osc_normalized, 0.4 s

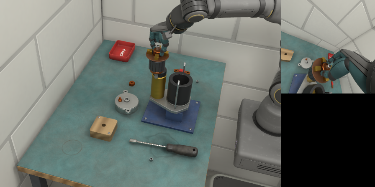R 485 99 302, 0 0 -100, 81 -59 0, 11, tips 13 23 104, 13 56 105, 5 38 53. Base. Camera 320 977 901, 18 -73 -66, -96 -27 4

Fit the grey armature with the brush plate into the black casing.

[-0.263, -0.198, -0.067, 0.005, -0.010, -0.114, 1.00, 0.000, 0.000, 0.000, 0.000, 0.000, 0.000, 0.000, 0.000, 0.000, 0.000, 0.000, 0.000]
